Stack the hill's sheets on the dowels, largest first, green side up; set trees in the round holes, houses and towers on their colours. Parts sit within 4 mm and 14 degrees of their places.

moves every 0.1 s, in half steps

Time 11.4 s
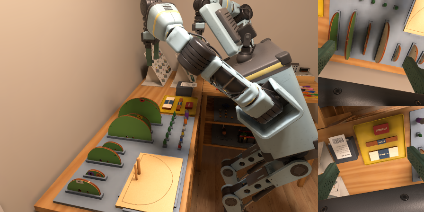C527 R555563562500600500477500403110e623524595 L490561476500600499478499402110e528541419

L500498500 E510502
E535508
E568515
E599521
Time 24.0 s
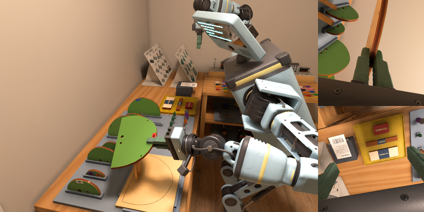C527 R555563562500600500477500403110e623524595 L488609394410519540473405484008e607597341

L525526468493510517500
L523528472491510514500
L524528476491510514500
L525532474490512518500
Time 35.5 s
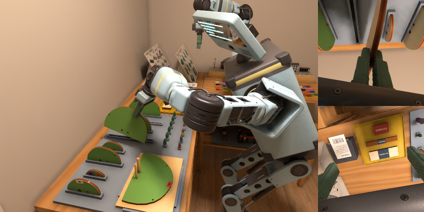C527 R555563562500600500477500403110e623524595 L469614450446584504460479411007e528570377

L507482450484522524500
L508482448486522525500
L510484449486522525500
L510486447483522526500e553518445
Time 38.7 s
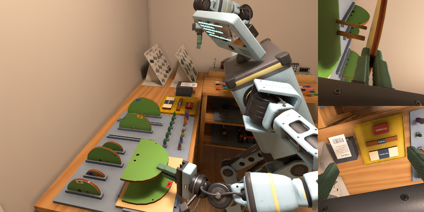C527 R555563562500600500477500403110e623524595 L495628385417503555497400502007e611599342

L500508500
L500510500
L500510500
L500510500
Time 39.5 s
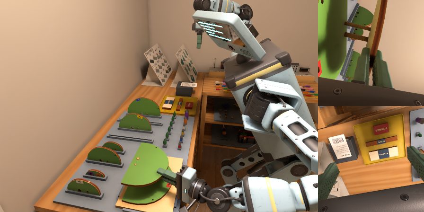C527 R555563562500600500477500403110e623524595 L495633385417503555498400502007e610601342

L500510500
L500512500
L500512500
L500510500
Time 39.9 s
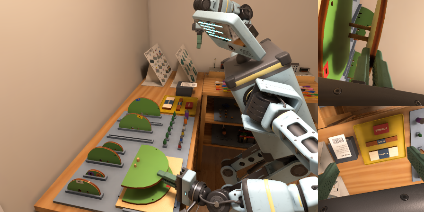C527 R555563562500600500477500403110e623524595 L495636385417503555497400502007e610602342

L500510500
L500510500
L500512500
L500510500
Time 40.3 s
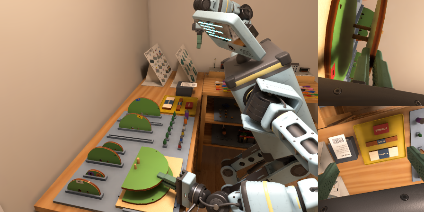C527 R555563562500600500477500403110e623524595 L495638385417503555497400502007e609603342

L501508503
hold
L500500500
hold
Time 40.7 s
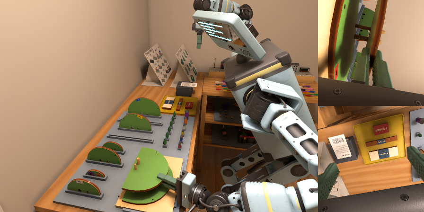C527 R555563562500600500477500403110e623524595 L495639385417503555498400502007e609604342

L500498500499500502540
L500500500500500500540
L500500500500500500539
hold
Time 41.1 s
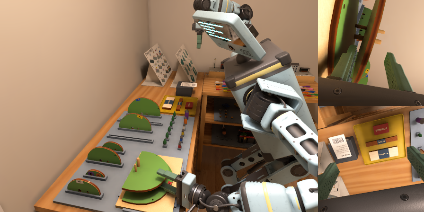C527 R555563562500600500477500403110e623524595 L495639385417503555498400502053e609604342

hold
hold
hold
L508500496
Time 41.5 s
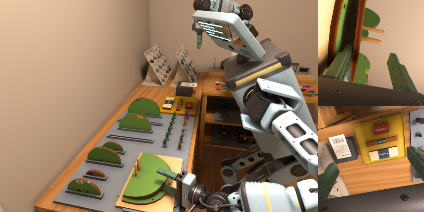C527 R555563562500600500477500403110e623524595 L495639385417503555498400502056e609604342

L516498488
L527496481
L536492478501498498500
L534480483504496495500
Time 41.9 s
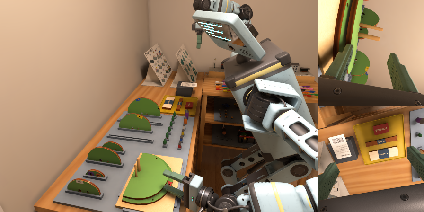C527 R555563561500600500477500403110e623524595 L501638381416504554497400502056e614601343

L523466493508492488480
L506452506512488481500
L494440519515484478500
L477440533517482474500
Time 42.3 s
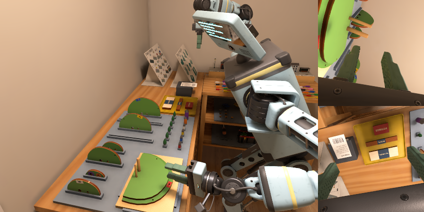C527 R555563562500600500477500403110e623524595 L502627383412512546483402491036e621594344

L459450544515482471500
L442466553515482473500
L431476560517480474500
L427482567517480472500
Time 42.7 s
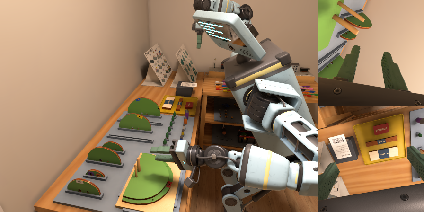C527 R555563561500600500477500403110e623524595 L489619396410525536465410476036e610599342

L430484570515480473500
L438488577513480473500
L447490584513478473500
L460492590512478474500
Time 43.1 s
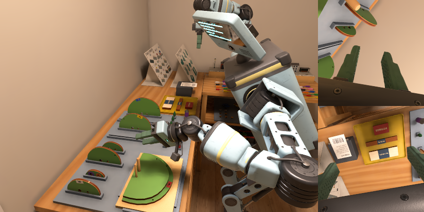C527 R555563562500600500477500403110e623524595 L476617413412540527452421461036e580598341

L472492596514478475500
L484492600514478475500
L493494603514478475500
L502494603513480477500e385434582
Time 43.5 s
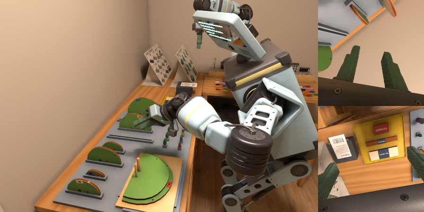C527 R555563562500600500477500403110e623524595 L473615435418554518446436445036e551583352

L506492602511480478500e397432589
L510492604511480478500e407440599
L511494606513480477500e417452604
L514494605513480477500e431456608
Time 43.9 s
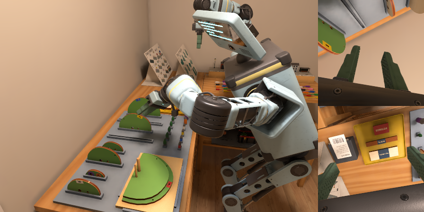C527 R555563562500600500477500403110e623524595 L475614457425566511446450432036e531570373

L514496605513480479500e441464609
L516494605513480479500e450474608
L516496605513480479500e457482610
L516496605513480479500e467486607
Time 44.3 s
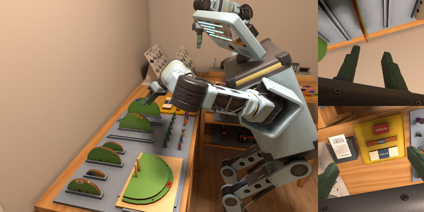C527 R555563562500600500477500403110e623524595 L479613480436576507451466420036e520564397

L516500605513480479500e475490607
L516502605513480477500e482496605
L516504605513478477500
L513510598513478477500
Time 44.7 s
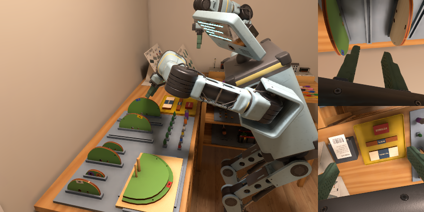C527 R555563562500600500477500403110e623524595 L482613503449586505461482410036e516563421

L509518593516478476500
L504528575515478478500
L498538554515480479500
L494538532511484485500
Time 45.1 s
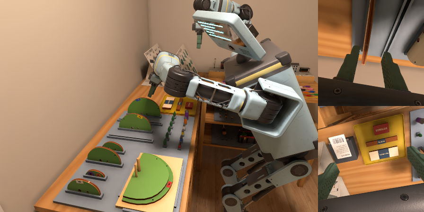C527 R555563562500600500477500403110e623524595 L483620517463593507474497404036e515570437

L495528515507488490500e498518514
L496516505504494495500e499508504
L497506501
hold
hold
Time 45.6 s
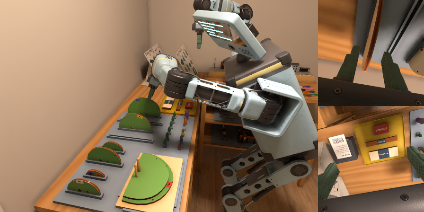C527 R555563562500600500477500403110e623524595 L482623519466594508478500403036e514573439

L497508501
L493518502
L489530501
L489532503
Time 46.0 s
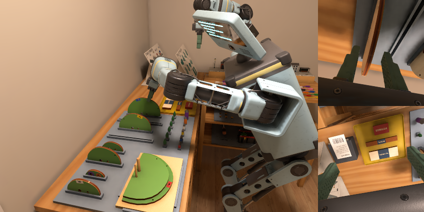C527 R555563562500600500477500403110e623524595 L481627519466594508477500403036e514575439

L491526503
L494516500
L498508499
hold
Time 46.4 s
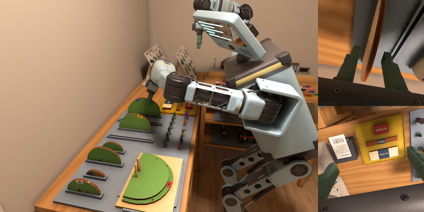C527 R555563562500600500477500403110e623524595 L479631519466594508477500403036e514577440

hold
L500498500503500499464
hold
L498500499500500500500
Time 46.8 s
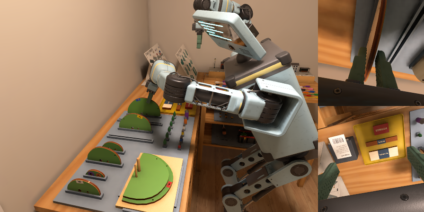C527 R555563562500600500477500403110e623524595 L479631519466594509477501403009e514577439

hold
hold
hold
L500498500
L500488500e502490501
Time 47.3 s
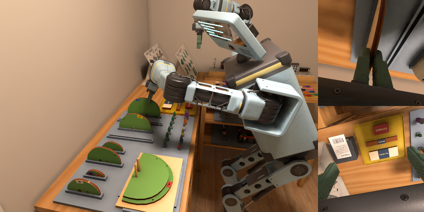C527 R555563562500600500477500403110e623524595 L479630519466594508477501403007e514577440

L500474500e504480501
L501460496497504503500e506474495
L502448488496506505500e505470491
L501438471493512510500e505460476
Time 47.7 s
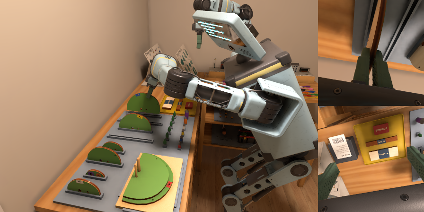C527 R555563562500600500477500403110e623524595 L480623518465593508475499403007e515572439

L502434453486518517500
L504432434483520520500
L505432424483522522500
L503434415483524522500
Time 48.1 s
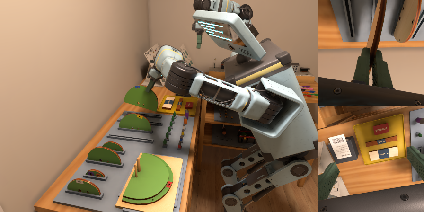C527 R555563562500600500477500403110e623524595 L480608505453588504462484409007e516563427

L501440410483524522500e519462412
L495454406485522522500e520474408
L494466404485522522500e522488402
L491480401485524522500e526500397
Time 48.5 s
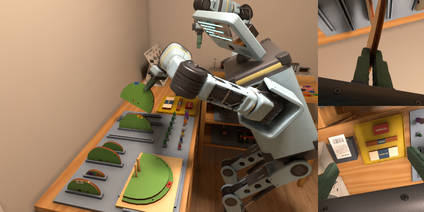C527 R555563562500600500477500403110e623524595 L479597483437578504450464421007e520557407

L487490400485524522500e531510394
L485500399485524522500e537518394
L483506399485524522500
L485512399487522523500
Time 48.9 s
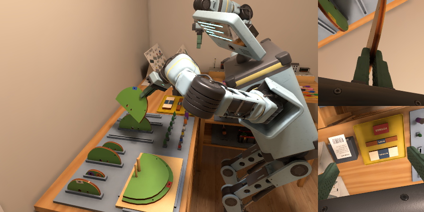C527 R555563562500600500477500403110e623524595 L476597461426566509445447436007e528561383

L485514399486522525500
L487518402486522525500
L488520402486522525500e583558400
L492520403486522525500
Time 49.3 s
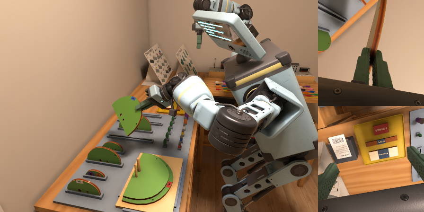C527 R555563562500600500477500403110e623524595 L473601439416552516447430452007e543574360

L495520406488524526500
L502524406488522526500
L508524408488522526500
L516524413486522525500
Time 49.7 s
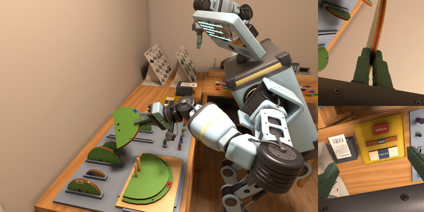C527 R555563562500600500477500403110e623524595 L474606420412538527454417468007e566590345

L522524415485522527500
L529526419487520527500
L534530425487520527500e618540492
L538530430487520527500
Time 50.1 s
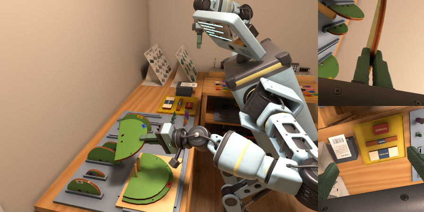C527 R555563561500600500477500403110e623524595 L481613402410523538469407483007e592600340

L541530435487520527500
L541534442487520529500
L537536449487520529500
L531538461488518526500
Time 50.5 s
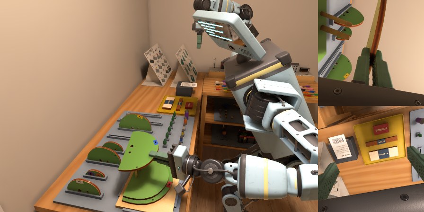C527 R555563562500600500477500403110e623524595 L489620390413509549487401496007e608597341

L523538474489516522500
L513532485493512517500
L506526494495506509500
L502522501497502503500
